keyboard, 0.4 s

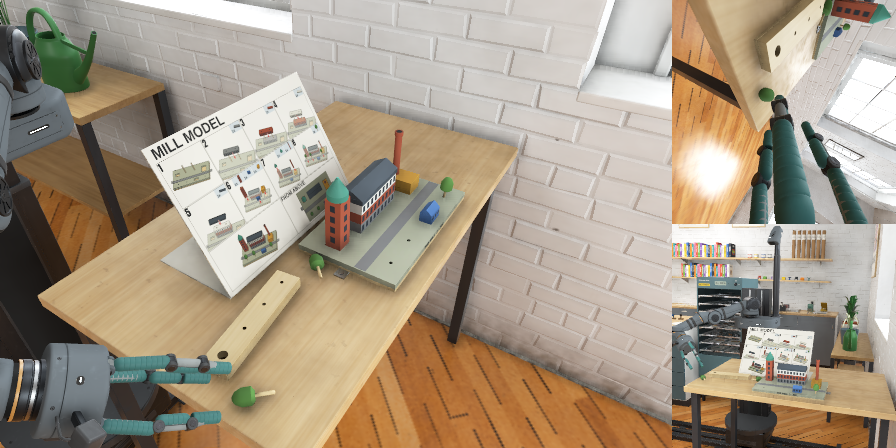R -170 567 373, 79 51 34, -12 -43 90, 59. Base. Camera 650, 0 61 79, 100 0 0

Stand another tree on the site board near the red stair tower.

> d1 f5
